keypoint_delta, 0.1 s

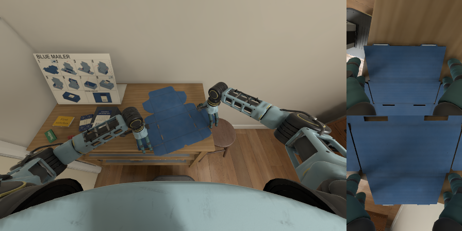R 211 621 384, 0 100 0, -36 0 93, 112, tips 19 -80 122, 19 80 122, -19 80 122, -19 -80 122. L -166 621 240, 0 100 0, -36 0 93, 112, tips 19 80 122, 19 -80 123, -19 -81 122, -19 80 122. Base. Head 0 58. Camera 1425, 0 85 53, 100 0 0

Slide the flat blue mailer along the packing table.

R500501498t500500500i500497502m500497502r500503502 L491501497506501502495501498t500500500i500500500m500500500r500500500 B500500500
